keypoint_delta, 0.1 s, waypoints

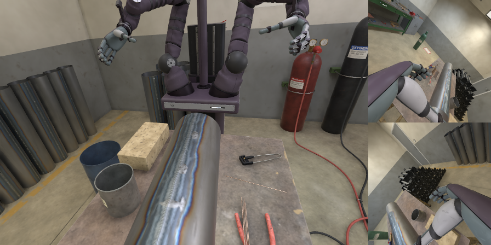R -258 95 748, 40 33 -86, -90 34 -29, 114, tips 15 -24 137, 21 109 141, 4 109 141, -13 110 136, -28 111 118. L 310 93 691, -88 28 -39, -45 -23 86, 114, tips 15 24 137, 21 -109 141, 4 -109 141, -13 -110 136, -28 -111 118. Camera 474, -4 51 86, 100 8 0

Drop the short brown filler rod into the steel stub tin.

L500500500502501496498499504i498500500m500520499r500512501l500503502
